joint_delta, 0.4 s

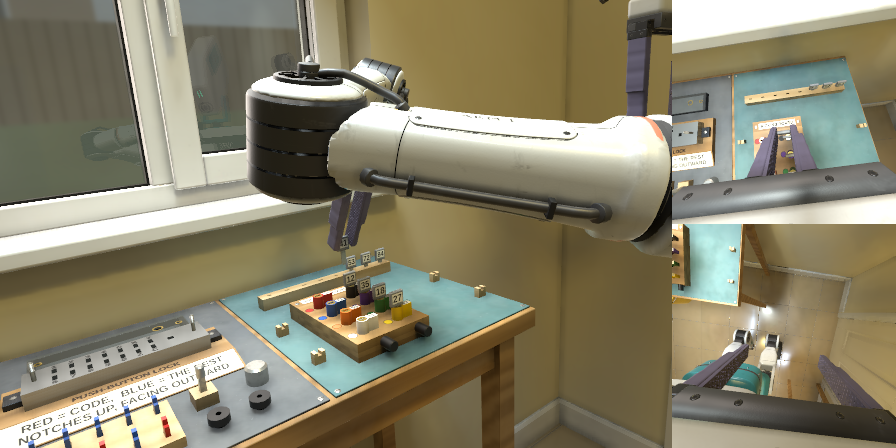R joints 143 47 -94 107 -43 111 -112, 304 -205 1145, 0 0 -100, 0 -100 0, 128. L joints 106 48 -91 100 -99 82 -127, 573 233 984, 45 0 -89, 0 -100 1, 23. Torso joints 279. Base. Camera -37 627 1174, 83 -52 -22, -55 -83 -9

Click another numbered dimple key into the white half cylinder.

R501500500501500500501500 L502681516722502521538477 B500500500
